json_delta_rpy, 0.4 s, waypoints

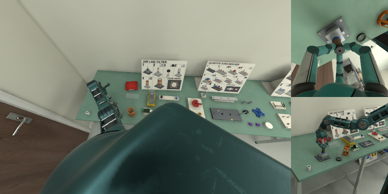R 578 -170 964, -21 10 -97, -86 45 24, 25, tips 0 -21 152, 18 10 152, -18 10 152. Base. Camera 70 -54 1718, 29 -40 -87, -81 -59 0

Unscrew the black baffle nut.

{"arm": {"position": {"x": -0.6, "y": 0.3, "z": 0.8}, "rotation": {"roll": 0.6, "pitch": 0.2, "yaw": -1.2}, "grip": 0.19, "thumb": {"thumb_x": 0.0, "thumb_y": -1.1, "thumb_z": 0.0}, "index": {"index_x": 1.1, "index_y": 0.1, "index_z": 0.1}, "middle": {"middle_x": -1.4, "middle_y": 1.2, "middle_z": 0.4}}, "base": {"forward": 0.2, "left": 0.0, "turn_left": 0.0}}
